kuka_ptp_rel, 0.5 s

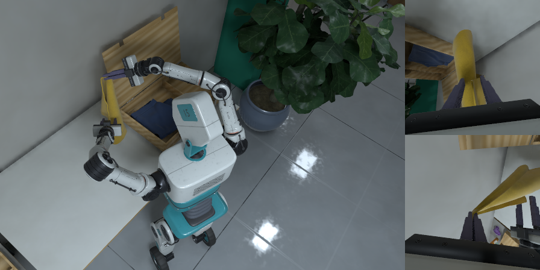R joints 151 -4 -127 63 -15 34 112, 558 189 1389, 55 69 -47, -63 -3 -78, 3. L joints -7 147 0 131 159 6 158, 512 223 1124, 74 -35 -57, 42 91 0, 46. Torso joints 376. Base. Camera -505 532 2528, 42 -40 -82, -54 -83 13

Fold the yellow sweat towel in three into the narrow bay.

R: PTP_REL {A1 -0.04, A2 -0.01, A3 -0.03, A4 0.14, A5 -0.02, A6 -0.16, A7 0.01}
R: GRIP(0.1)
L: PTP_REL {A1 -2.02, A2 -0.17, A3 1.07, A4 -0.61, A5 3.77, A6 0.99, A7 -3.93}
SET_torso({t1 1.0})
